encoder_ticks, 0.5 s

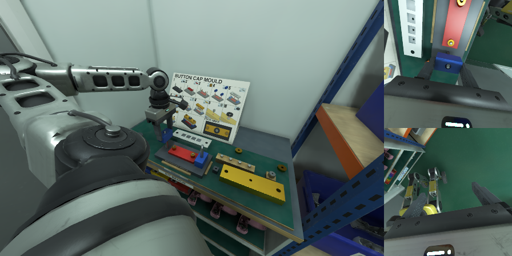R joints 150 89 -106 143 -52 114 -118, 200 -299 1053, 0 0 -100, 0 -100 0, 110. L joints 66 122 -70 125 100 -83 -55, 211 479 938, 0 0 -100, -87 -50 0, 58. Torso joints 361. Base. Head 58 35. Camera 87 75 1251, 43 69 -58, 85 -53 0
3759,3065,842,3676,1460,3349,708,110,2804,3433,1257,3472,3188,1101,1422,58,361,0,0,2048,2709,2449

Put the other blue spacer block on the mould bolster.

3759,3067,842,3677,1460,3350,707,110,2770,3411,1148,3475,3113,1224,1437,47,361,0,0,2048,2707,2449
